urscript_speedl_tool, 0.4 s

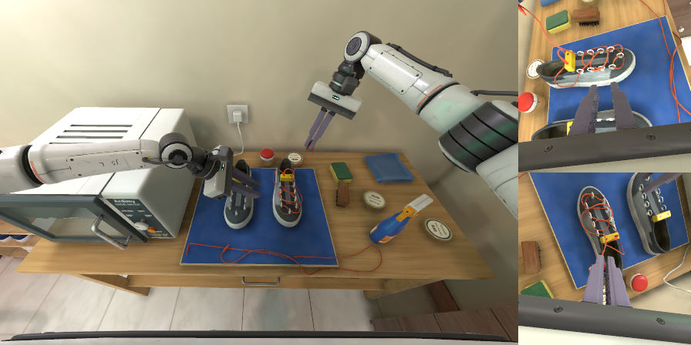R 162 372 450, -29 94 -14, -86 -20 47, 5. L -11 451 325, 63 76 15, 2 18 -98, 22. Base. Head 0 49. Camera 609, 0 75 66, 100 0 0

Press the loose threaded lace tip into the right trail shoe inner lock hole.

speedl(in_tool([0.074, 0.035, 0.160, 0.55, -0.38, -0.86]), a=5) # right
rq_move(255) # right
speedl(in_tool([0.001, 0.000, 0.001, 0.01, -0.02, 0.00]), a=5) # left
rq_move(212) # left
set_base([0.000, 0.000, 0.000])
set_head([0.00, 0.00])
